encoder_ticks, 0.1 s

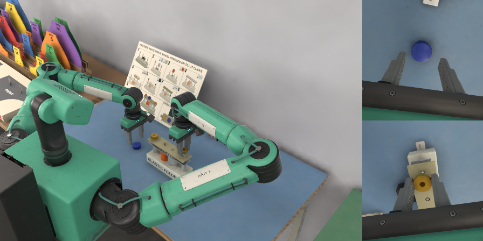R joints 119 45 -103 120 -69 87 -8, 469 -175 1003, 0 0 -100, -99 17 0, 28. L joints 101 34 -99 112 97 -84 -22, 512 104 902, 0 0 -100, -99 15 0, 54. Torso joints 526. Base. Camera -426 -755 1924, 67 44 -59, 55 -83 0
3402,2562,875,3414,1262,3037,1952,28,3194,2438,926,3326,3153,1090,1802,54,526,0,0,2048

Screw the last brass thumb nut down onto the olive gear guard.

3396,2563,872,3417,1256,3032,1954,0,3178,2434,918,3322,3136,1100,1797,54,526,0,0,2048
